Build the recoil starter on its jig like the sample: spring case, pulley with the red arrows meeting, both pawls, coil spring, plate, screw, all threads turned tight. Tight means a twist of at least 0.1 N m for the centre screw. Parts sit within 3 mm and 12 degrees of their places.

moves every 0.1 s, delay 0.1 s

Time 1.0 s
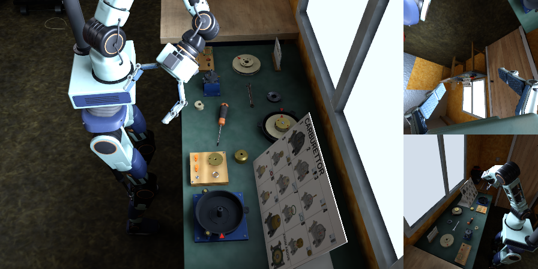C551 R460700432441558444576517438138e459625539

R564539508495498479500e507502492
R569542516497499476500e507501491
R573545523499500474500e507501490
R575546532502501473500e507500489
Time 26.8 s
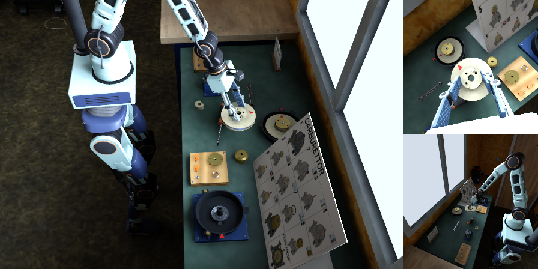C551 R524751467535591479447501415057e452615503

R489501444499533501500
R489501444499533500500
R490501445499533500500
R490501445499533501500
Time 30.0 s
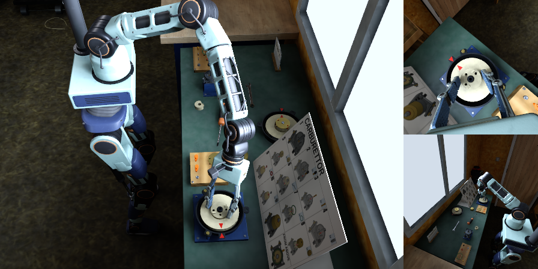C551 R508772392482591464412502548068e492659485

R501497501
R500486501
R499475503501499500490
R493476514505495500500
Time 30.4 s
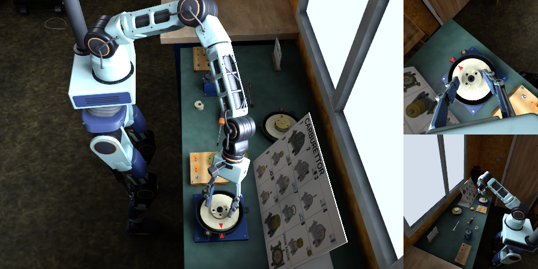C551 R508766392482592464412502548067e491655486

R487483526509491500480
R484491533511488500500
R484497535512487499488
R483501535512487498500
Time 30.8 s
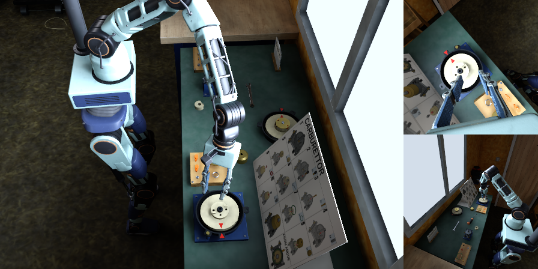C551 R501761407489597477405496530037e481641487

R483501534512487498485
R483500534512487498500
R483501535511486497485
R482507535510487497500
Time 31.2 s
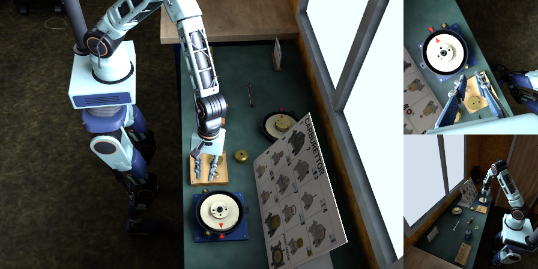C551 R493762422496600491400497509016e469630484

R483514534510488497494
R487520526507492498500
R492521516504496499500
R496514507
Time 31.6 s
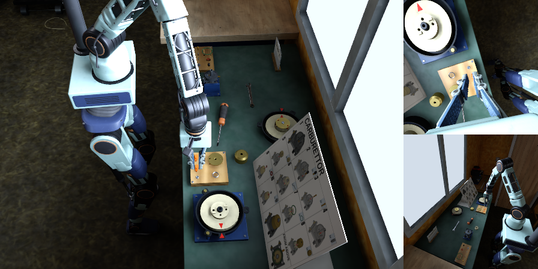C551 R488769431500600499400500499014e465629479

hold
hold
hold
R501507500500498500500
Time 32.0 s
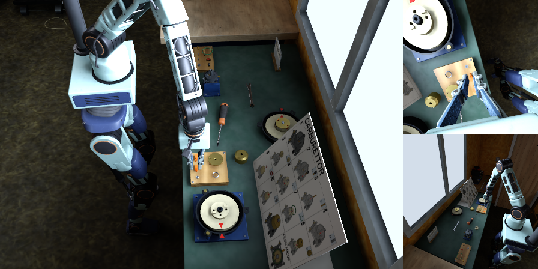C551 R488770432500600500400500499014e465629478

R502513501500496499500
R502514501500496499500
R501511500500498500500
R500506500
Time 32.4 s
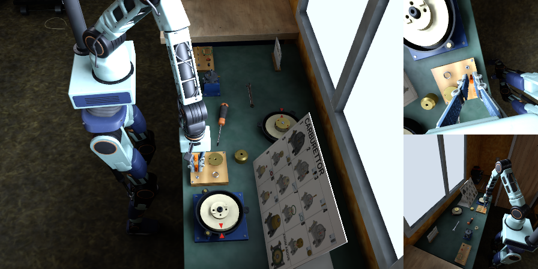C551 R489776432500600500400500494014e467632475

R500502500
R500500500
hold
R500500500500500500486
hold
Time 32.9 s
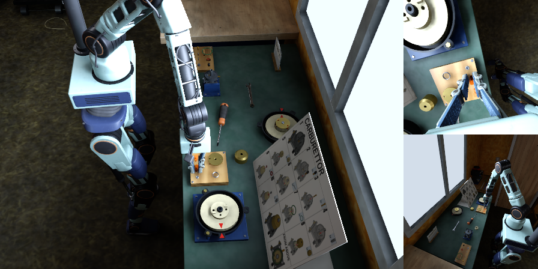C551 R489776432500600500400500494012e467633475

hold
hold
hold
hold
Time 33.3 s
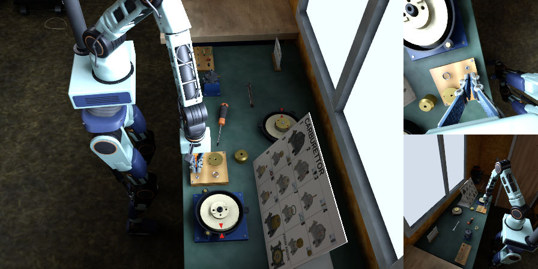C551 R489776432500600500400500494002e467633475

R500498500
R501486499
R503473495
R509469483
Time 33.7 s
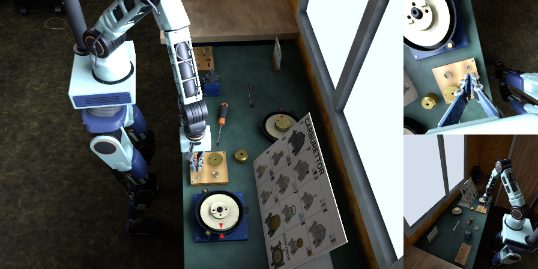C551 R490769430500600500400500494002e465629478

R516473469
R522484459
R524495454
R525500452
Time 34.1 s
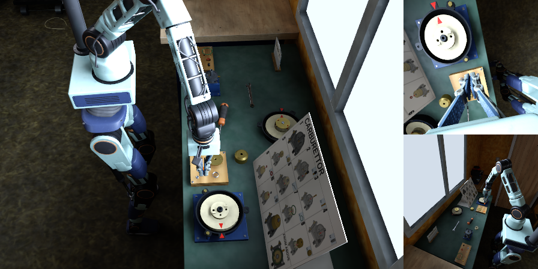C551 R499763412499600501400499494002e468634473

R525501452
R525500453
R525500454
R522501460
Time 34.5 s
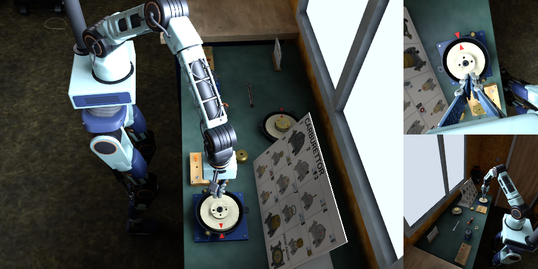C551 R508763395499600501400499494002e473648461

R517501469
R509500483
R503499495
hold
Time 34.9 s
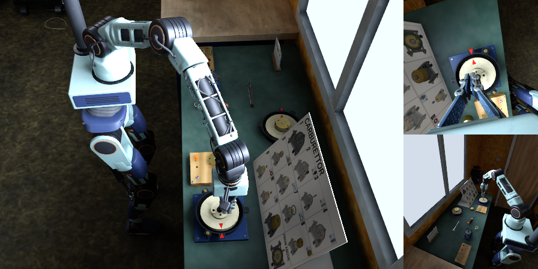C551 R513763387500600500400500494002e474656456

hold
R499507500500499499500
R498513500
R498514500
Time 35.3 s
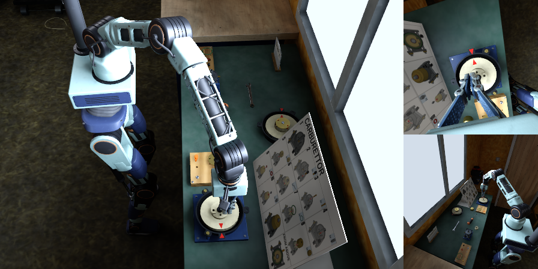C551 R513766387501600500400501493002e474656455

R500511500
R500507500
R500502500
hold
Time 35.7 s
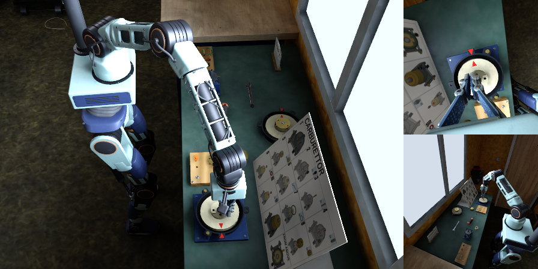C551 R513769387501600500400501493002e474657455

hold
R500500500500500500510
R500500500500500500507
hold
hold
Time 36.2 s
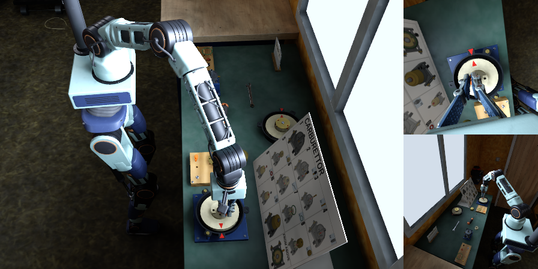C551 R513768387501600500400501493013e474657455

R500498500
R499487503
R497476508
R489479525
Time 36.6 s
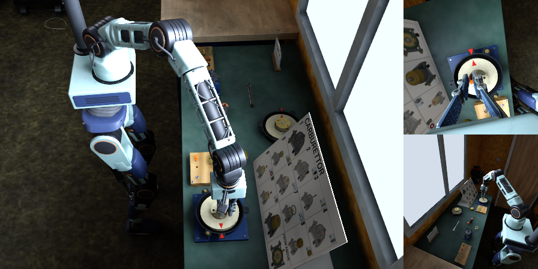C551 R512765388501600500400501493013e473653457

R482489541
R479497549
R479499550
R478500551501501501500
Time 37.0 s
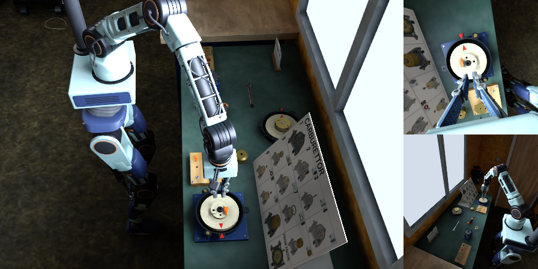C551 R505761405501600499400501493013e469637469

R478500551
R479500549
R479502549
R480508548
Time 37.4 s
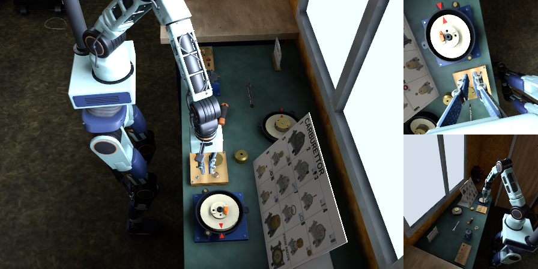C551 R494761429501600500400501494013e463626481

R482516543
R487522529
R492523516
R497515507
